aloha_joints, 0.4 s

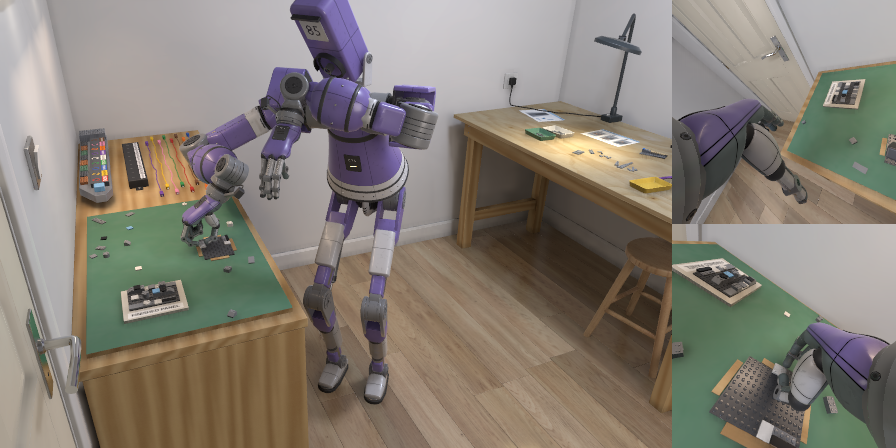R joints 74 56 -51 120 29 -103 96, 504 -283 24, 5 3 -100, 66 -75 1, 4, tips 18 33 107, 18 59 108, 6 45 63, -10 43 56. L joints 132 16 -78 99 66 -98 78, 532 -39 250, 0 0 -100, -100 0 0, 96, tips 15 12 123, 21 -106 124, 4 -106 125, -13 -107 122. Torso joints 364. Base. Camera 1640 487 766, -84 -29 -46, -32 95 0
[2.310, 0.282, -1.355, 1.728, 1.155, -1.710, 1.370, 1.00, 0.015, 0.012, 0.123, 0.021, -0.106, 0.124, 0.004, -0.106, 0.125, -0.013, -0.107, 0.122, 1.300, 0.970, -0.896, 2.103, 0.510, -1.799, 1.681, 0.05, 0.018, 0.033, 0.107, 0.018, 0.059, 0.108, 0.006, 0.045, 0.063, -0.010, 0.043, 0.056, 0.364, 0.000, 0.000, 0.000]

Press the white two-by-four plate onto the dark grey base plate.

[2.310, 0.282, -1.355, 1.728, 1.154, -1.710, 1.370, 1.00, 0.015, 0.012, 0.123, 0.021, -0.106, 0.124, 0.004, -0.106, 0.125, -0.013, -0.107, 0.122, 1.294, 0.939, -0.905, 2.096, 0.492, -1.851, 1.727, 0.00, 0.018, 0.038, 0.104, 0.019, 0.053, 0.106, 0.006, 0.044, 0.063, -0.010, 0.043, 0.056, 0.364, 0.000, 0.000, 0.000]
